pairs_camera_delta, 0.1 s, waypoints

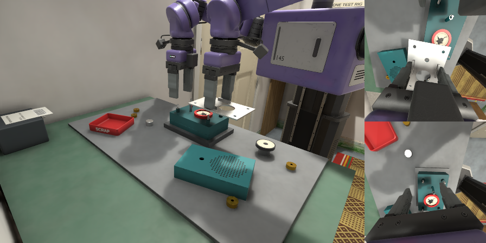R -4 -96 660, -2 91 42, 52 -35 78, 72. L 96 -57 560, -3 90 43, 68 -29 67, 67. Base. Camera 325, 2 -91 -42

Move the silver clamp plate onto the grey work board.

R: position x=+64 y=+13 z=-26 rotation rx=-0.6 ry=+10.1 rz=+4.5 | L: position x=+48 y=+72 z=-69 rotation rx=-0.7 ry=+0.0 rz=-0.8 grip=-11 | base forward=+0 left=+0 turn_left=+0.0
